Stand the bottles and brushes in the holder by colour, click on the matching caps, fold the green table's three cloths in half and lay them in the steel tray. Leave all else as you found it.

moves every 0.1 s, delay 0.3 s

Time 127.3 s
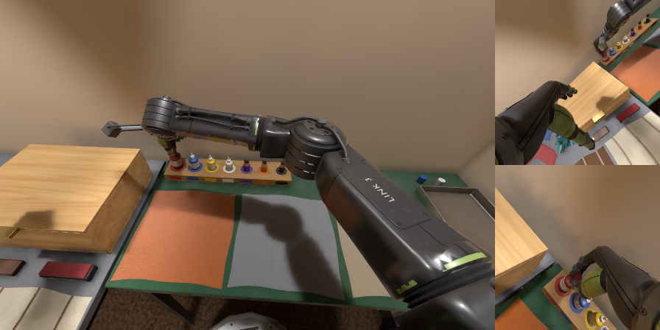C545 R442602365492599509470489595006t515535623i524552624m507561624r490543556l478542551e529558319 L379546290500600500479500402096t515512623i521394624m504394625r487393622l472396602e367552216 E492545

hold
Rt501511496i499498499m499491496
Rt500499500i500499500m500499500
Rt500498500i500502500m500502500
Rt500496500i500505500m500504500
Rt500490500i500518501m500511500r500499502l500499501
Rt500490500i500519500m500512500r500496503l500500503
Rt500493500i500513500m499507500r500499505l500499504
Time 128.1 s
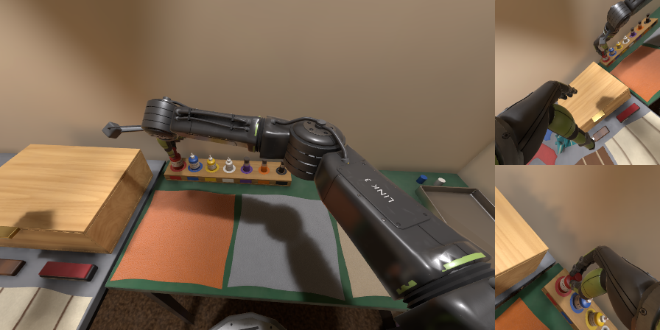C545 R442602365492599509470489595009t515533624i524552625m507562625r490543556l478542551e529559319 L379546290500600500479500402096t515512623i521394624m504394625r487393622l472396602e367552216 E492545

Ri500504500m499499500r500499503l501497504
Rt500500501r500501505l501498505
Rr500499505
Ri500499500
Rr500500502l500500502
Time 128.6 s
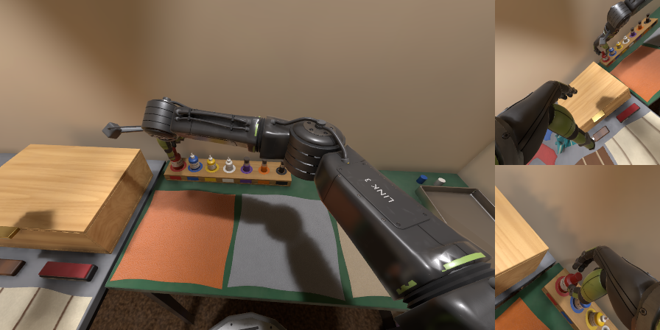C545 R442602365492599509470489595034t515523624i524571625m506573625r490541560l478540555e529559319 L379546290500600500479500402096t515512623i521394624m504394625r487393622l472396602e367552216 E492545

Rr500500501
R502494499t500499500r500500501
R502485499e499490500
R507479494e504485502 Le500499497
R516478487500502500500e515485504
